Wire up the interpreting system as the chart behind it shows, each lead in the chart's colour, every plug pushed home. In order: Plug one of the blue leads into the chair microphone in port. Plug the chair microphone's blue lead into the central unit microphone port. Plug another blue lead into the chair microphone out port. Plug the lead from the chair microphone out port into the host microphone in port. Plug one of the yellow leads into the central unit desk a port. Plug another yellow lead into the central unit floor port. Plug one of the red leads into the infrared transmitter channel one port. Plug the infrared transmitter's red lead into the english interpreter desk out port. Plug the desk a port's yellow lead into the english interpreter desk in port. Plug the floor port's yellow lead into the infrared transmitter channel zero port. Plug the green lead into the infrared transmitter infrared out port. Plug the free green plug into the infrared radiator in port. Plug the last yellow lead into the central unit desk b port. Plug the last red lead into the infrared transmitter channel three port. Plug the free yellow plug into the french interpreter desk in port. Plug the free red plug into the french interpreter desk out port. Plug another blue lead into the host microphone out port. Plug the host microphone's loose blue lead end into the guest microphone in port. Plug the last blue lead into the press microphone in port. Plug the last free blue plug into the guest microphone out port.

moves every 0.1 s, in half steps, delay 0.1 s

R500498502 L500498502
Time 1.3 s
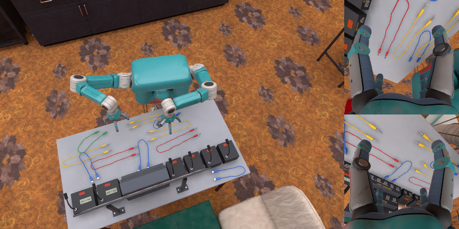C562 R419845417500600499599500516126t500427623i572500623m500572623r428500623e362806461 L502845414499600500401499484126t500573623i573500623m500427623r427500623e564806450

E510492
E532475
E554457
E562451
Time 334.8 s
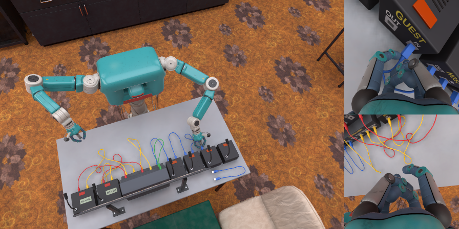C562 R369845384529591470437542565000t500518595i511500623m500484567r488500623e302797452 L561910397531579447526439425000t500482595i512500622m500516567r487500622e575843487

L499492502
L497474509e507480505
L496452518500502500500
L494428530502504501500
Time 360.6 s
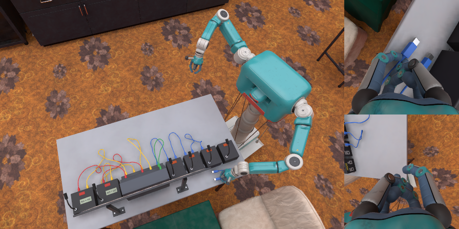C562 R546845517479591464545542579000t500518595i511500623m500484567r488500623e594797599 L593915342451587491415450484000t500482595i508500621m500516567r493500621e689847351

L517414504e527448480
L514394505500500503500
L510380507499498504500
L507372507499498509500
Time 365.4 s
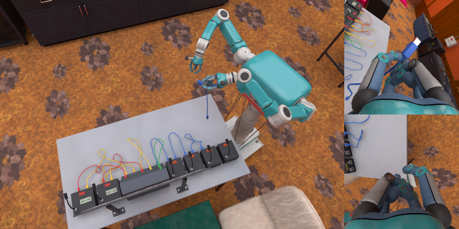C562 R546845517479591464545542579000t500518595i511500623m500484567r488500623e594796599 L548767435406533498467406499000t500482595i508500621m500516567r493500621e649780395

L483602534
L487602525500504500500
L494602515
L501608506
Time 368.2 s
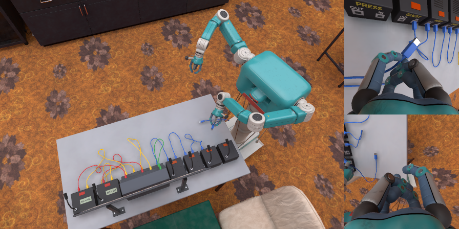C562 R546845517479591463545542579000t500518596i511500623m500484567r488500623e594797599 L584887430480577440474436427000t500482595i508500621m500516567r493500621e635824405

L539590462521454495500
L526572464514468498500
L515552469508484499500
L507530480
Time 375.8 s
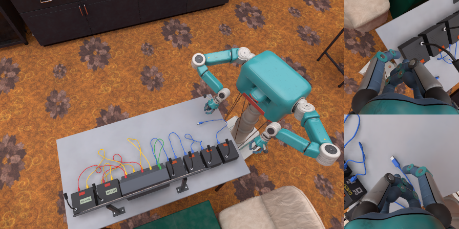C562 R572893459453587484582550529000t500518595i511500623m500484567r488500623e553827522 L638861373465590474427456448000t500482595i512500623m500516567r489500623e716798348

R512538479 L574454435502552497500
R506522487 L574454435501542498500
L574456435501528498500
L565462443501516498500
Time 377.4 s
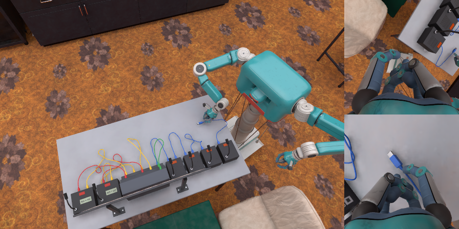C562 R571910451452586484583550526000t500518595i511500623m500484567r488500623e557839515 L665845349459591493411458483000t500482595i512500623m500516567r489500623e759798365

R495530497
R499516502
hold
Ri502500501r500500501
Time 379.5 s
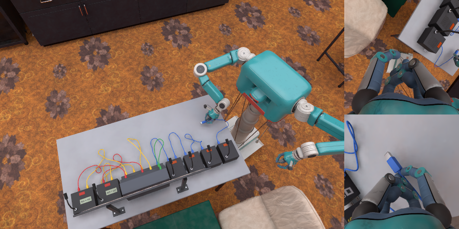C562 R575905447455586478578550537000t500518595i507500621m500484567r492500621e557837513 L665845349459591493411458483000t500482596i512500623m500516567r489500623e759797365

R493456461500424500500e487438525
R481468454499420502500
R473476451499420502500
R472486450500420500500
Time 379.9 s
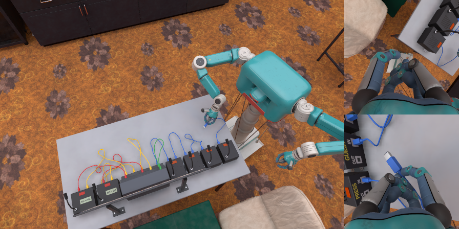C562 R573897438473586457546551573000t500518595i507500621m500484567r492500621e554825518 L665845349459591493411458483000t500482595i512500623m500516567r489500623e759797365

R474494450500422500500e500462493
R481500454497432500500e509462474
R489506460497444500500e508476469 Le501506498
R493512465497448500500
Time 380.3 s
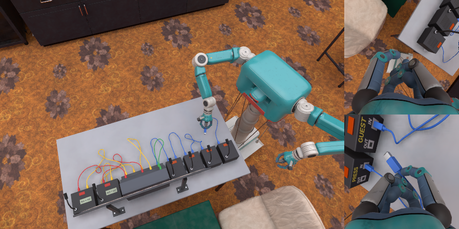C562 R568897427498586449503551586000t500518595i507500621m500484567r492500621e554817517 L665845349459591493411458483000t500482595i512500623m500516567r489500623e759797365

R497522459497450500500
R505544452499452502500
R512550452500466500500
R514544463
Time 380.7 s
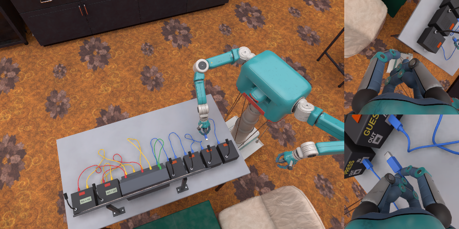C562 R568904418515586451474551582000t500518595i507500621m500484567r492500621e556823510 L665845349459591492411458483000t500482595i512500623m500516567r489500623e759798365

R509524480
R505508493
hold
hold
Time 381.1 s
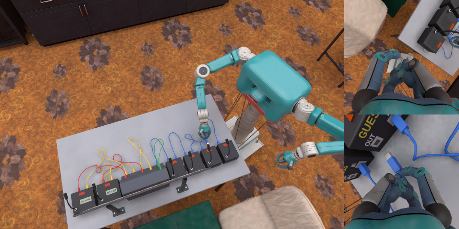C562 R570909414517586451471551581000t500518595i507500621m500484567r492500621e559831504 L665845349459591492411458483000t500482595i512500623m500516567r489500623e759798365

R509500487498496499500
R514502473497492498500
R515502469497492498500
R511498474
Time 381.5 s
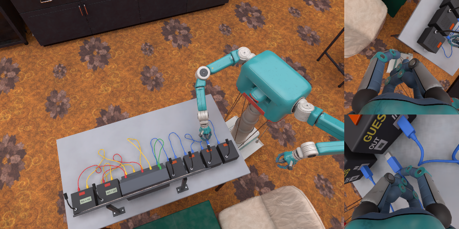C562 R572910410520585451469553579000t500518595i507500621m500484567r492500621e560833502 L665845349459591493411458483000t500482596i512500623m500516567r489500623e759798365

R506498487
R502498497
hold
hold
R501496498
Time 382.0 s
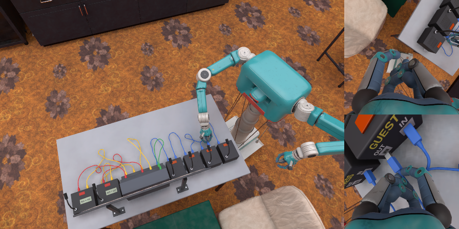C562 R573910407520585451468553578000t500518595i507500621m500484567r492500621e562835500 L665845349459591493411458483000t500482595i512500623m500516567r489500623e759798365

R502496497
R503498495
R503498492502500501500
R503498492
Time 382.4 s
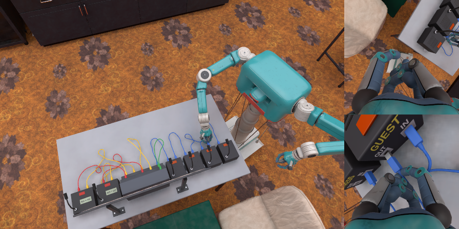C562 R573910406520585451468553579000t500518595i507500621m500484567r492500621e562835499 L665845349459591493411458483000t500482595i512500623m500516567r489500623e759798365

R503496492
R505496493
R506496492
hold
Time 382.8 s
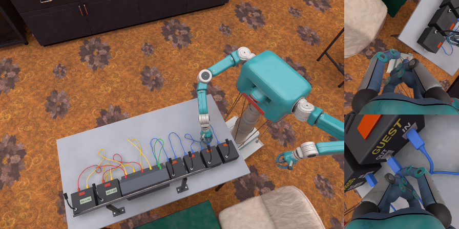C562 R573910405520585452468552579000t500518595i507500621m500484567r492500621e563835497 L665845349459591492411458483000t500482595i512500623m500516567r489500623e759798365

R503496495
hold
hold
R504496491
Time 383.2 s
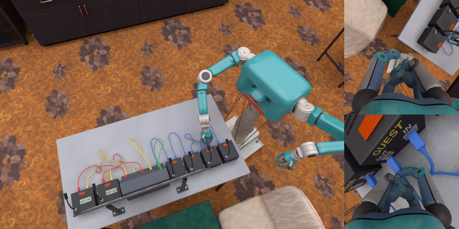C562 R573910404520585452468552579000t500518595i507500621m500484567r492500621e564835497 L665845349459591492411458483000t500482595i512500623m500516567r489500623e759798365

R507496483
R511496481
R512494476497500500500
R514494470
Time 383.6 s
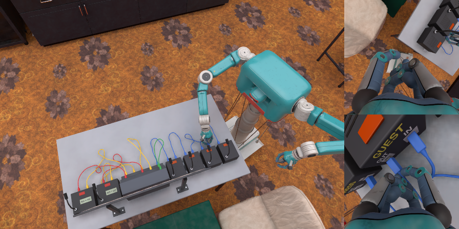C562 R573910403520586452468552580000t500518595i507500620m500484567r492500621e565836495 L665845349459591492411458483000t500482596i512500623m500516566r489500623e759798365

R518492468
R515492472
hold
R509494480
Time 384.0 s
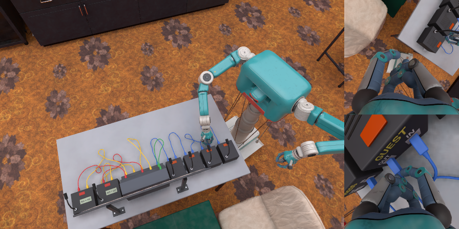C562 R574910402519586453468551580000t500518595i506500620m500484567r491500620e566836494 L665845350459591492411458483000t500482595i512500623m500516567r489500623e759798365

R508494486
R506494492
R504494498
R503494500
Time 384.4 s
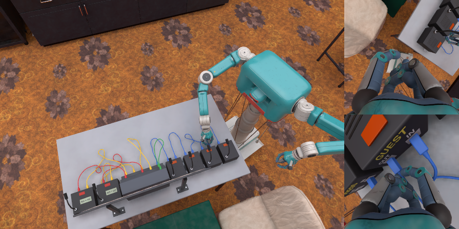C562 R574910402520585452468552579000t500518595i507500620m500484567r491500621e565836495 L665845349459591492411458483000t500482595i512500623m500516567r489500623e759798365

hold
hold
Ri507500500r493500500
hold
hold
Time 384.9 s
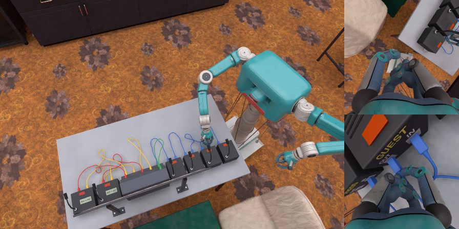C562 R574910402520585451468553579000t500518595i508500620m500484567r490500621e565836495 L665845349459591493411458483000t500482595i512500623m500516567r489500623e759798365

Ri508500501r495500500
Ri503500502r500500501
Ri499500502r502500502
Ri496500501r504500501
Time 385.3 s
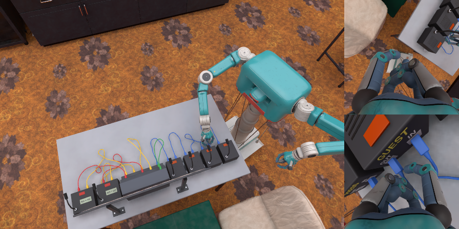C562 R574910402520585451468553579000t500518595i515500621m500484567r485500622e565836495 L665845349459591493411458483000t500482595i512500623m500516567r489500623e759798365

Ri496500501r503500501
Ri498500501
hold
hold
R499472509
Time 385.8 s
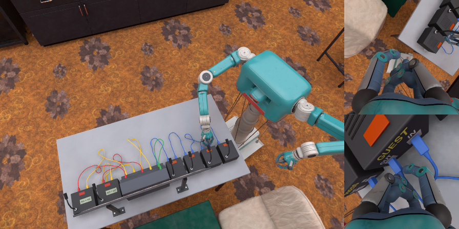C562 R574910402520585451468553579000t500518595i512500623m500484567r488500623e565836495 L665845349459591493411458483000t500482595i512500623m500516567r489500623e759798365

R493444520500502500500
R488420538500504500500
R485410558502508501500
R480410579504518501500
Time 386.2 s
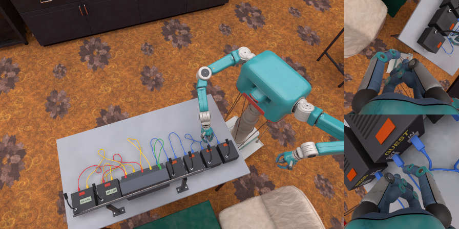C562 R573900406519585451469553579000t500518595i512500623m500484566r488500623e561828500 L665845349459591493411458483000t500482595i512500623m500516567r489500623e759798365

R478420597504526501500e476402586
R475434607504530501500
R476444613504530501500
R476448616506530499500
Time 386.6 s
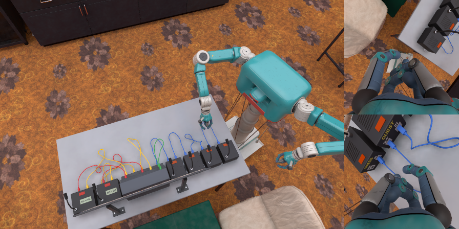C562 R567883426509586450483551584000t500518595i512500623m500484567r488500623e555808519 L665845349459591493411458483000t500482596i512500623m500516567r489500623e759798365

R475450617506532499500
R475450617506532499500
R475450615506532499500e526460615
R475448615506532499500e536468612
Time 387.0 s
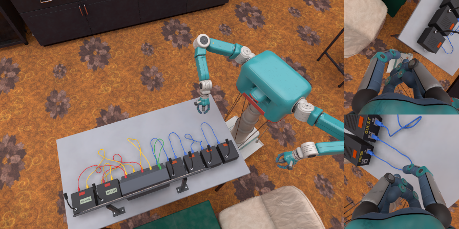C562 R562872451498588452504548588000t500518595i512500623m500484567r488500623e557797543 L665845349459591493411458483000t500482595i512500623m500516567r489500623e759798365

R475450615506532499500e544480615
R475450615506532499500e552490613
R474450616506530499500e560500609
R473450614506530499500
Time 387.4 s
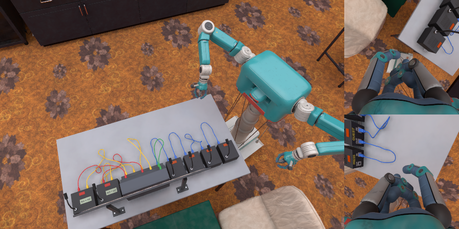C562 R556861477487589457526545585000t500518595i512500623m500484567r488500623e566792569 L665845349459591493411458483000t500482595i512500623m500516567r489500623e759798365

R473450614504528498500
R474450612503520500500
R476454603503512500500
R480462584
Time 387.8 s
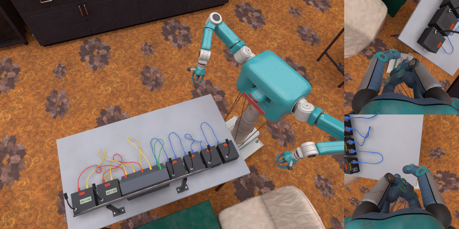C562 R550851501480590462542543580000t500518595i512500623m500484567r488500623e582796591 L665845349459591493411458483000t500482595i512500623m500516567r489500623e759798365

R485472563501502498500
R491484533
R497492510
hold
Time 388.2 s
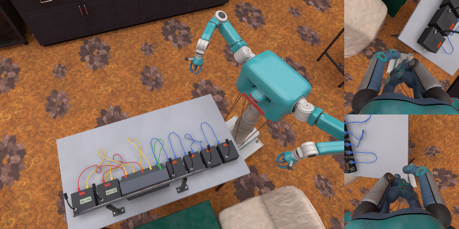C562 R546845515480591463545542579000t500518595i512500623m500484566r488500623e591800599 L665845349459591493411458483000t500482595i512500623m500516567r489500623e759798365

hold
hold
hold
hold
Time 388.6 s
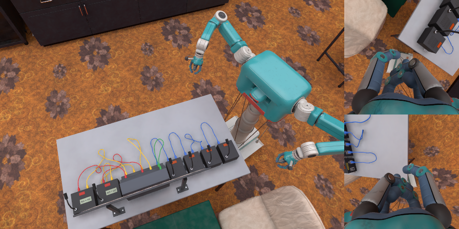C562 R546845516480591463545542579000t500518595i512500623m500484567r488500623e591800599 L665845349459591492411458483000t500482596i512500623m500516567r489500623e759798365

hold
hold
hold
hold
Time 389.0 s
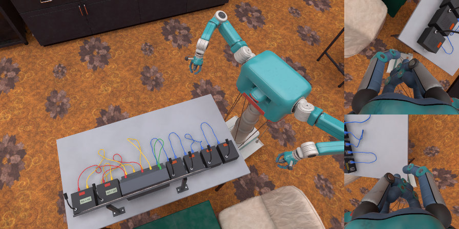C562 R546845515480591463545542579000t500518595i512500623m500484567r488500623e591800599 L665845349459591492411458483000t500482595i512500623m500516567r489500623e759798365

done
